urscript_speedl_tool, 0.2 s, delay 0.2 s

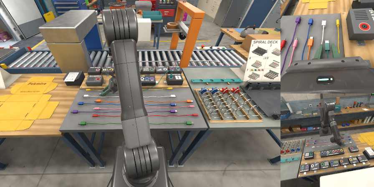R -249 578 591, -76 64 -9, -11 0 99, 28. Base. Head 0 45. Camera 1452, 0 71 71, 100 0 0

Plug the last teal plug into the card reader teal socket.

speedl(in_tool([0.000, -0.001, 0.004, 0.00, 0.00, 0.00]), a=5)
rq_move(255)
set_base([0.000, 0.000, 0.00])
set_head([0.00, 0.00])
